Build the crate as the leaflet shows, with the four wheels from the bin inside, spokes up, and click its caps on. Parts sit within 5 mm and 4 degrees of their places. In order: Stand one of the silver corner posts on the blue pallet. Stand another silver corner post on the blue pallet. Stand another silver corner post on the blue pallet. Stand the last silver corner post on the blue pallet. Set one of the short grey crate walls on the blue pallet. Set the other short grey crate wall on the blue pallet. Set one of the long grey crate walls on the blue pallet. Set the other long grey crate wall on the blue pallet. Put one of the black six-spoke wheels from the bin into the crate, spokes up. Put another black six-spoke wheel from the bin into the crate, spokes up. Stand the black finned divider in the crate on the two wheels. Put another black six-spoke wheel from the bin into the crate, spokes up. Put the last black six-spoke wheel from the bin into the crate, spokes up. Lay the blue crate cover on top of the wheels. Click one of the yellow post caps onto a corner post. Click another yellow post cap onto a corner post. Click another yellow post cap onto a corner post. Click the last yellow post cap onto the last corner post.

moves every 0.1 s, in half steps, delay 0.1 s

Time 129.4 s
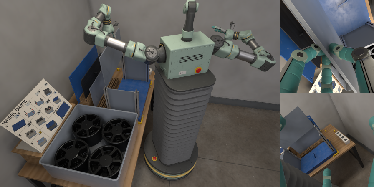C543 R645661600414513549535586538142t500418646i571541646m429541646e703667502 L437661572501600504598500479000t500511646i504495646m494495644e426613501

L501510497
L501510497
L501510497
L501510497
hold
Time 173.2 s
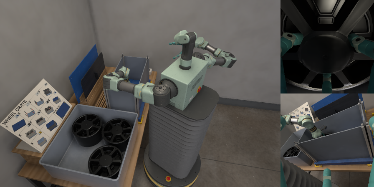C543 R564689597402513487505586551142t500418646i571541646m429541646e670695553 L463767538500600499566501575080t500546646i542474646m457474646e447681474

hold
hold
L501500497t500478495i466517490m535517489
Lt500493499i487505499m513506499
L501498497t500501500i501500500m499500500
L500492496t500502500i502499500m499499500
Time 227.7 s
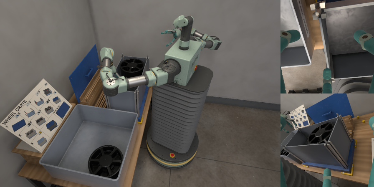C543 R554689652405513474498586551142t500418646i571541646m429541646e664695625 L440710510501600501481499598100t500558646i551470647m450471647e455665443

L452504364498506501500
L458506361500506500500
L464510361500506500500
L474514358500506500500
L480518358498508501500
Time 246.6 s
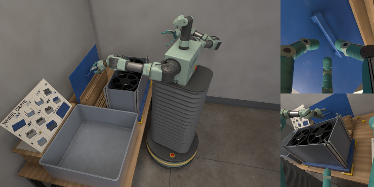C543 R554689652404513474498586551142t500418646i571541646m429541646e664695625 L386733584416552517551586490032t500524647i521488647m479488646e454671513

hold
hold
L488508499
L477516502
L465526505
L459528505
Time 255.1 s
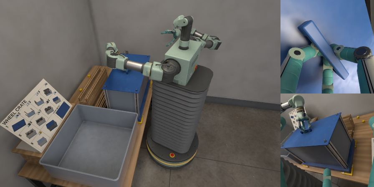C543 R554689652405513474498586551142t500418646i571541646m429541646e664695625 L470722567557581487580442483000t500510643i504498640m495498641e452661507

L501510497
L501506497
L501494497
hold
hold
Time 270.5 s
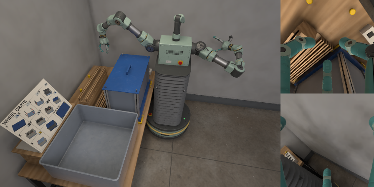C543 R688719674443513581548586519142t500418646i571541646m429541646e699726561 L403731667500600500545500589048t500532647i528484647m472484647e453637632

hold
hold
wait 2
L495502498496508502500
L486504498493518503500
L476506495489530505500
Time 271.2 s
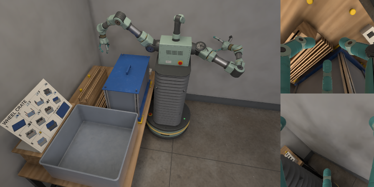C543 R687719674443513581548586519142t500418646i571541646m429541646e699726561 L403731667500600500546500589048t500532647i528484647m472484647e453637632

L470510496487536506500
L466512493484542509500
L464512494484544509500
L464510494483546510500
L464510494484546507500
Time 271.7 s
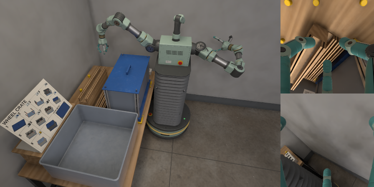C543 R687719674443513581548586519142t500418646i571541646m429541646e699726561 L396734666493599490569512572048t500532647i528484647m472484647e450641637

L464512494482546508500
L464512492483546510500
L464512492483546510500
L464510492484546509500
L464510492484546509500
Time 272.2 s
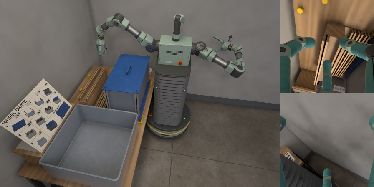C543 R687719674443513581548586519142t500418646i571541646m429541646e699726561 L388736665482597481587524543048t500532647i528484647m472484647e448644641

L464512494484546509500
L464512494483544510500
L466512493483544510500
L465510491482544508500
L465512491482546508500
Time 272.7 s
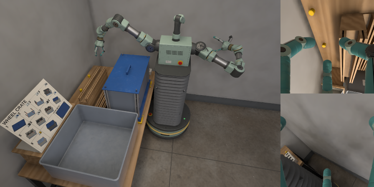C543 R687719674443513581548586519142t500418646i571541646m429541646e699726561 L380739664469593478594533510048t500532647i528484647m472484647e446646643

L465512491484546507500
L465512491484546509500
L464510492484546509500
L463510490483546510500
L464510492483546510500
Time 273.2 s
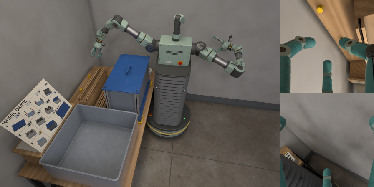C543 R687719674443513581548586519142t500418646i571541646m429541646e699726561 L372741662457588479589538474048t500532647i528484647m472484647e445648643

L465512491483546510500
L465512491484546509500
L465512491484546507500
L465512490484544509500
L463514490483544510500
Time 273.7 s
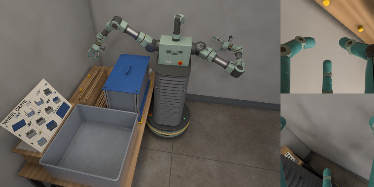C543 R687719674443513581548586519142t500418646i571541646m429541646e699726561 L365744661445582485573538443048t500532647i528484647m472484647e443651643

L461526491483546510500
L459546492484544507500
L460578494485538507500
L461608496489528505500
L467628499494518505500
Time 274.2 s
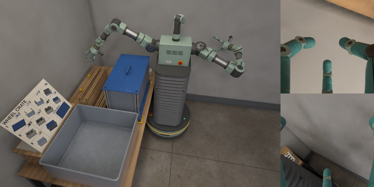C543 R688719674443513581548586519142t500418646i571541646m429541646e699726561 L356754660437578493549533420048t500532647i528484647m472484647e438661645

L470636502
L475634502501504502500
L479626503
L484604503
L488578503
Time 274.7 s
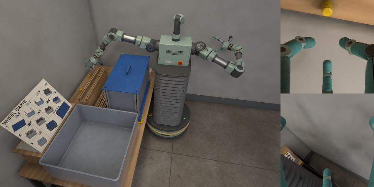C543 R687719674443514581548586519142t500418646i571541646m429541646e699726561 L351779660436577496544532416048t500532647i528484647m472484647e432680647

L492544501
L497520499
hold
hold
hold
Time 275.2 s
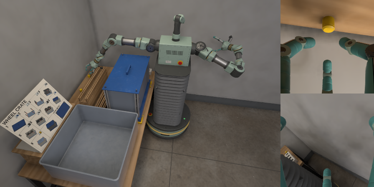C543 R687719674443514581548586519142t500418646i571541646m429541646e699726561 L349790661436577496544532416048t500532647i528484647m472484647e430691648

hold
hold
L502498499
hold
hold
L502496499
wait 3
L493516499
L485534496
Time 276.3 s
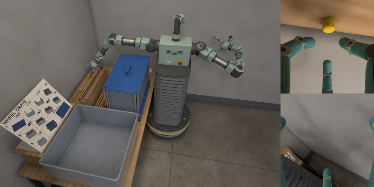C543 R687719674443513581548586519142t500418646i571541646m429541646e699726561 L349790661436577496544533416048t500532647i528484647m472484647e430692648

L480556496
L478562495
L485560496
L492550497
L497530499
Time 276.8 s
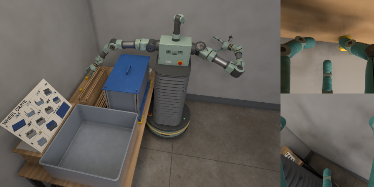C543 R687719674443514581548586519142t500418646i571541646m429541646e699726561 L346802660436577496544532416048t500532647i528484647m472484647e430707648

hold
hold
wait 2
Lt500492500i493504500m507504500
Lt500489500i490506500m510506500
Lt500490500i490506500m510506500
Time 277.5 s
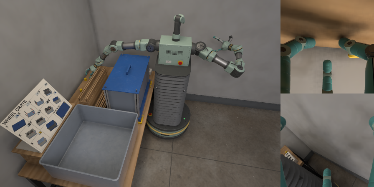C543 R687719674443513581548586519142t500418646i571541646m429541646e699726561 L346804660436577496544532416040t500527646i525486647m475486647e431709648

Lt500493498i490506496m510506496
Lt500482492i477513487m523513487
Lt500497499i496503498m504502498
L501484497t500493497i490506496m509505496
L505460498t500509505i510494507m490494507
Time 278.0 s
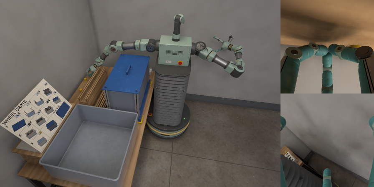C543 R687719674443513581548586519142t500418646i571541646m429541646e699726561 L346804660436577496544532416004t500512643i508496641m492496641e430709648

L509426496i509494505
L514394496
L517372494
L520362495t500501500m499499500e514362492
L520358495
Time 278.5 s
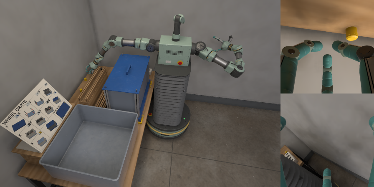C543 R687719674443514581548586519142t500418646i571541646m429541646e699726561 L347787660436576496544533416022t500519647i516490646m484491647e431687648

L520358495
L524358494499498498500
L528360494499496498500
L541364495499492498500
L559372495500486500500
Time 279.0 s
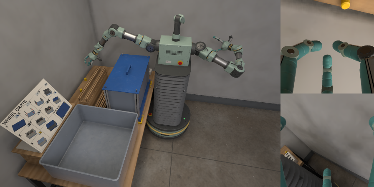C543 R687719674443514581548586519142t500418646i571541646m429541646e699726561 L352758659436577495545532417022t500520647i516490646m483490647e438661646

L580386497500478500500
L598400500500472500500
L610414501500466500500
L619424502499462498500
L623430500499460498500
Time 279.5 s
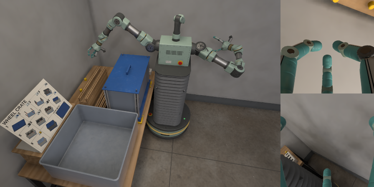C543 R687719674443514581548586519142t500418646i571541646m429541646e699726561 L370736659437576484558533426022t500520647i516490646m483490647e454639650

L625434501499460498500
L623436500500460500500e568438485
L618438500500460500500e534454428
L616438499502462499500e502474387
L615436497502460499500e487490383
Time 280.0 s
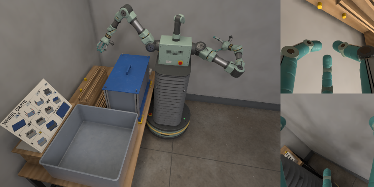C543 R688720674443514581548586519142t500418646i571541646m429541646e699726561 L396722659444576467577532444022t500520647i517490646m483490647e466627644

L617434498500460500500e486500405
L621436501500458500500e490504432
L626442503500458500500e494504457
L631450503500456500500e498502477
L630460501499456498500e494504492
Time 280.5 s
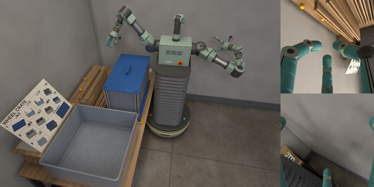C543 R688719674443513581548586519142t500418646i571541646m429541646e699726561 L418711659454577455588533465022t500520647i517490646m484490647e465626630

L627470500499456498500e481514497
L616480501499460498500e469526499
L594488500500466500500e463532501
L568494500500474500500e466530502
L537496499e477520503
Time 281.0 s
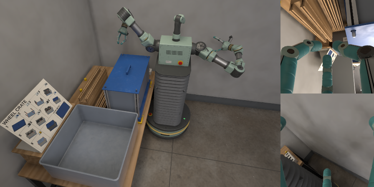C543 R688719674443513581548586519142t500418646i571541646m429541646e699726561 L444705659468576444594532491022t500520647i517490646m483490647e461629629

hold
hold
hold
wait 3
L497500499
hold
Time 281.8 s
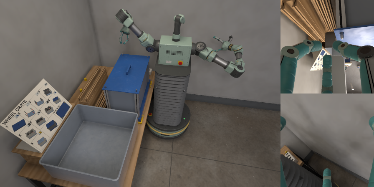C543 R688719674443513581548586519142t500418646i571541646m429541646e699726561 L449704659472576442595532498022t500520647i517490646m483490647e459631629

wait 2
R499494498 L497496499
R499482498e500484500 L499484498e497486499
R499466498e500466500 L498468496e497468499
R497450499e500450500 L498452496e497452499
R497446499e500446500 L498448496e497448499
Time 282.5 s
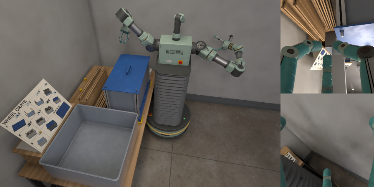C543 R688715674443513581548586519142t500418646i571541646m429541646e699721562 L449700659472576442595533498022t500520647i517490646m483490647e459627629

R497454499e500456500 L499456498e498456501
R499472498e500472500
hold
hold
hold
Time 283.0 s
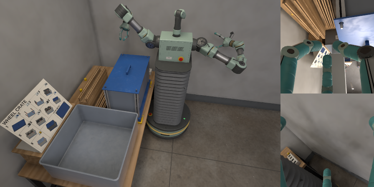C543 R688710674443513581548586519142t500418646i571541646m429541646e699716562 L449695659472576442595532497022t500520647i517490646m483490647e458622629

hold
L477512502505502498500t500504500i504498500m496498500e475524487
L454528505511506495500t500512500i511494500m489494500e456544476
L423550508518510492500e444560464
L404566510523512492500t500508500e444566459
R497496497 L390576514525514491500e446570458
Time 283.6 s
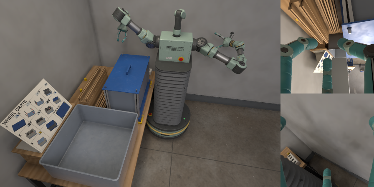C543 R688710674443513581548586519142t500418646i571541646m429541646e699716562 L439702661473582450596529496045t500531647i526485647m474485647e451630624

L387580516527514492500e449574459
L385580516527516492500e453574459
L387580516527516492500e462568464
L387580516529516491500
L384580515529516491500
